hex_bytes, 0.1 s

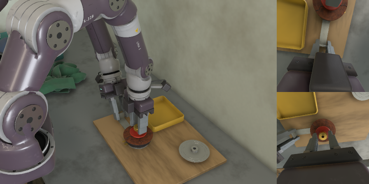R 7 705 788, 0 100 0, 53 0 -85, 36. L -53 751 894, 22 88 -41, -87 -1 -49, 26. Base. Camera 786, 1 59 81, 100 -1 0

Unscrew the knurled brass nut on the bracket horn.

8028007F67FF7FFA7E8E4800800800800800800FF2800800800
